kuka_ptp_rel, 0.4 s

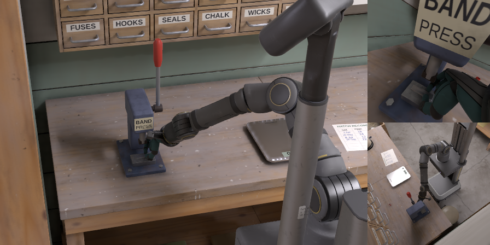R joints -4 53 41 88 -95 24 112, 554 341 31, 1 44 -90, 100 -2 0, 4, tips 15 26 91, 15 48 92, 5 37 56. Torso joints 558. Camera -893 619 1115, 81 -22 -55, -25 -97 2

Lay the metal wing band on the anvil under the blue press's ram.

PTP_REL {A1 -0.20, A2 0.20, A3 -0.28, A4 0.02, A5 -0.65, A6 -0.13, A7 0.71}
GRIP(6.4)
SET_thumb({thumb_x -0.1, thumb_y -5.2, thumb_z 1.1})
SET_index({index_x -0.2, index_y 5.3, index_z 2.0})
